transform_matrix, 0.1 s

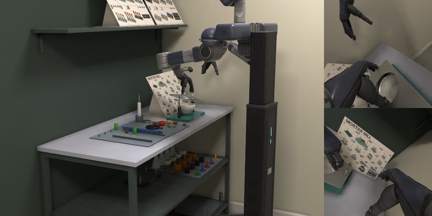R 456 -397 276, 0 0 -100, 100 -1 0, 96, tips 15 -12 123, 21 106 124, 4 106 125, -13 107 122, -28 104 102. L 495 -174 170, 1 -5 -100, -3 100 -5, 96, tips 16 7 124, 24 -105 125, 6 -105 126, -10 -40 66, -22 -40 59. Base. Camera -1114 2170 644, 60 -77 -20, -79 -61 -1
right matrix: 0.007 1.000 0.004 0.456 1.000 -0.007 -0.002 -0.397 -0.002 0.004 -1.000 0.276; gripper: 0.096; thumb: 0.015 -0.012 0.123; index: 0.021 0.106 0.124; middle: 0.004 0.106 0.125; ring: -0.013 0.107 0.122; little: -0.028 0.104 0.102
left matrix: -1.000 -0.026 0.012 0.495 -0.027 0.998 -0.049 -0.174 -0.011 -0.050 -0.999 0.170; gripper: 0.096; thumb: 0.016 0.007 0.124; index: 0.024 -0.105 0.125; middle: 0.006 -0.105 0.126; ring: -0.010 -0.040 0.066; little: -0.022 -0.040 0.059
base: 0.000 0.000 0.000

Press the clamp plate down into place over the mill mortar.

right matrix: 0.008 1.000 0.003 0.457 1.000 -0.008 -0.002 -0.398 -0.002 0.003 -1.000 0.275
left matrix: -1.000 -0.022 0.014 0.495 -0.023 0.998 -0.061 -0.169 -0.012 -0.061 -0.998 0.161; gripper: 0.095; thumb: 0.014 0.005 0.124; little: -0.021 -0.040 0.059
